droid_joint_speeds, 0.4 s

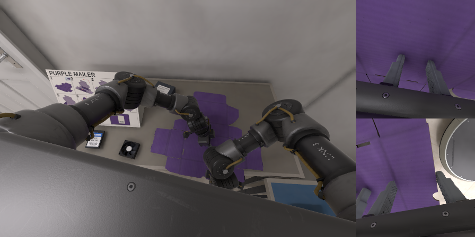R joints 64 0 -133 118 -75 -58 122, 281 -110 816, 29 3 -96, -95 -7 -29, 71. L joints 61 4 -107 80 -40 -17 69, 432 -78 818, 3 -43 -90, 100 7 0, 40. Torso joints 871. Base. Camera 113 18 1551, 49 12 -86, 24 -97 0

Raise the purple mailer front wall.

[0.16, -0.24, -0.17, 0.16, -0.23, 0.04, 0.57, 0.37, -0.01, 0.01, 0.00, 0.02, 0.00, -0.02, 0.01, 0.64, 0.000, 0.000, 0.000, 0.000]
